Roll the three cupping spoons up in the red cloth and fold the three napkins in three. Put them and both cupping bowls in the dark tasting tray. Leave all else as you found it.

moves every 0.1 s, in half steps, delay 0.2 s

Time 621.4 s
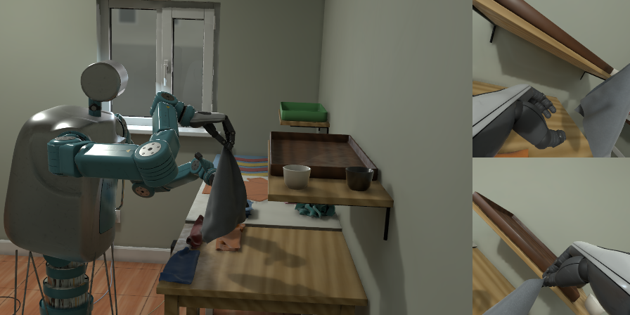C512 R496581671553585503585447506000t514543625i520552626m504547626e452581600 L496633715495537407400505507037t515479624i521427626m504427626e417645797

hold
hold
hold
hold
hold
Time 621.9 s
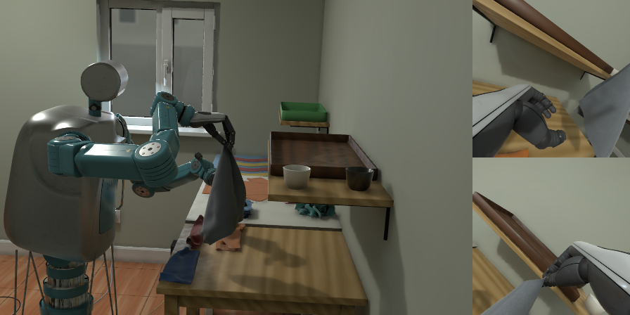C512 R496581671553585503585447506000t514543625i520552626m504547626e452581600 L496633715495537407400505507037t515479624i521427626m504427626e417645797

hold
hold
hold
hold
hold
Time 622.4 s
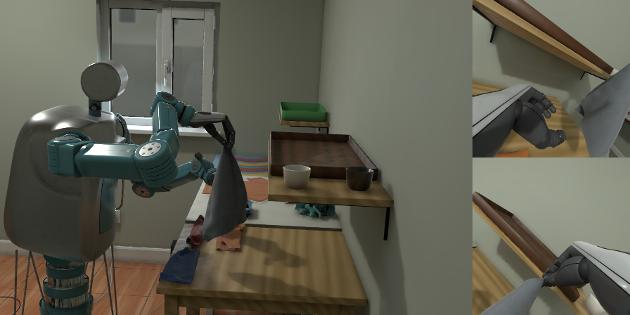C512 R496581671553585503585447506000t514543625i520552626m504547626e452581600 L496633715495537407400505507037t515479624i521427626m504427626e417645797

hold
hold
hold
hold
hold
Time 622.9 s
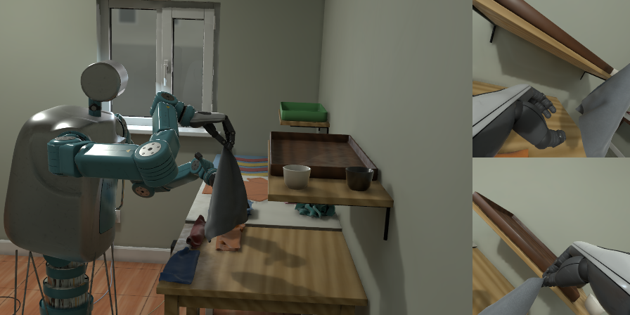C512 R496581671553585503585447506000t514543625i520552626m504547626e452581600 L496633715495537407400505507037t515479624i521427626m504427626e417645797

hold
hold
hold
hold
hold
